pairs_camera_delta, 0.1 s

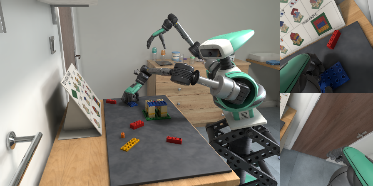R 120 -328 1576, 1 94 33, -99 -5 16, 96, tips 15 -12 123, 21 106 124, 4 106 125, -13 107 122, -28 104 102. L -55 65 1351, 1 95 32, 86 -17 48, 22, tips 17 -22 106, 16 -74 107, 6 -44 74, -10 -40 66, -21 -39 59. Base. Camera 513, -1 -95 -32

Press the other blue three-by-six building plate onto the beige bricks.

R: position x=+0 y=+0 z=+0 thumb thumb_x=+0 thumb_y=+0 thumb_z=+0 | L: position x=+1 y=-2 z=-1 grip=-6 thumb thumb_x=+0 thumb_y=-4 thumb_z=-1 index index_x=+1 index_y=+5 index_z=-1 middle middle_x=+1 middle_y=+0 middle_z=-3 ring ring_x=+0 ring_y=+0 ring_z=-3 little little_x=+0 little_y=+0 little_z=-3 | base forward=+0 left=+0 turn_left=+0.0
